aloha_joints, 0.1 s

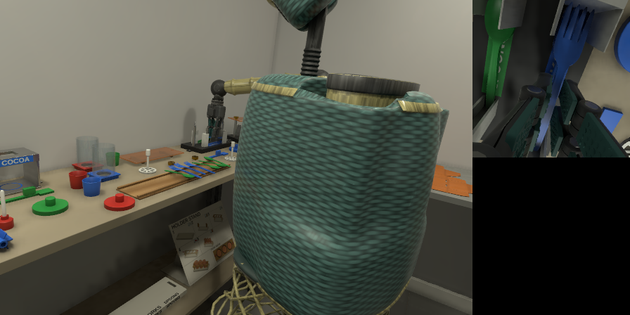R joints 116 45 60 90 -67 -78 109, 817 -284 78, -3 8 -100, -95 -31 0, 11. Torso joints 539. Base. Camera -468 664 404, 73 -63 -26, -63 -77 10
[2.018, 0.786, 1.042, 1.566, -1.170, -1.356, 1.909, 0.10, 0.539, 0.000, 0.000, 0.000]

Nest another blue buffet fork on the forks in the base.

[2.023, 0.760, 1.005, 1.599, -1.254, -1.339, 1.968, 0.07, 0.538, 0.000, 0.000, 0.000]
